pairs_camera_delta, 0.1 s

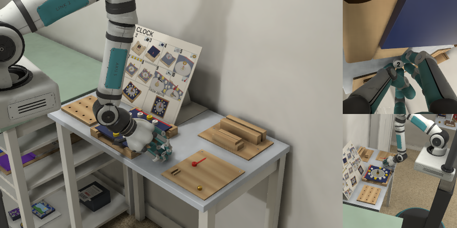R -24 125 1608, 68 53 51, 69 -71 -18, 25, tips 0 28 100, 17 -5 147, 10 13 146, -10 14 146, -17 -5 146. Base. Camera 923, -1 -87 -49

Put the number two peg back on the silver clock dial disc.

position x=+0 y=+0 z=+0 thumb thumb_x=+0 thumb_y=+0 thumb_z=-1 index index_x=-9 index_y=+3 index_z=-4 middle middle_x=+0 middle_y=+1 middle_z=+0 ring ring_x=+0 ring_y=+1 ring_z=+0 little little_x=+9 little_y=+2 little_z=-3 | base forward=+0 left=+0 turn_left=+0.0
